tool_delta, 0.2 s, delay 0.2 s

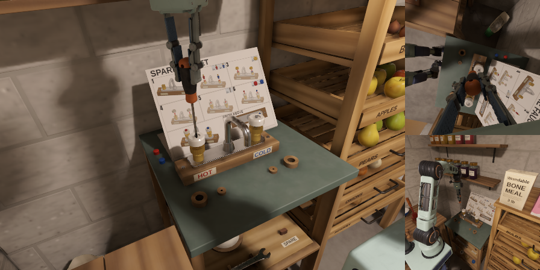R -46 156 501, 0 100 1, -82 0 58, 31. Base. Camera 474, -4 54 84, 100 8 0

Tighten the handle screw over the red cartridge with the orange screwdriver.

R484512492500500442469 B500500500
